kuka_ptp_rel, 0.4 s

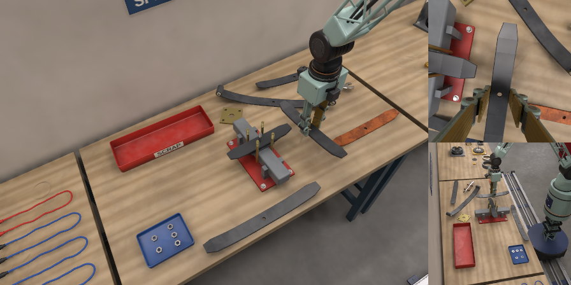R joints 3 35 116 0 29 -6, 708 -30 117, 0 0 -100, 7 -100 0, 44. Torso joints 158. Base. Camera 224 538 960, 57 -23 -79, -48 -87 -9

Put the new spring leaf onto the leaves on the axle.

PTP_REL {A1 -1.89, A2 -3.70, A3 -2.06, A4 -0.03, A5 5.71, A6 -8.06}
GRIP(34.7)
